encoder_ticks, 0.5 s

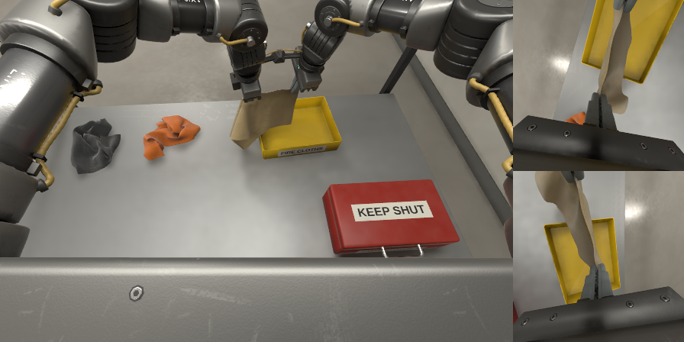R joints 92 14 -106 66 -59 0 40, 691 -118 232, 28 16 -95, 92 22 31, 2. L joints 97 -3 -118 66 -60 0 86, 658 22 232, 33 -2 -95, -92 -22 -31, 2. Torso joints 864. Base. Head 0 61. Camera 115 1 742, 48 0 -87, 0 -100 0
3091,2203,844,2797,1372,2047,2501,2,3152,2009,710,2804,1366,2042,3021,2,864,0,0,2048,2049,2742

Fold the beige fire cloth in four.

3093,2209,847,2812,1370,2040,2508,0,3156,2013,714,2820,1362,2035,3031,0,864,106,-4,1992,2048,2742
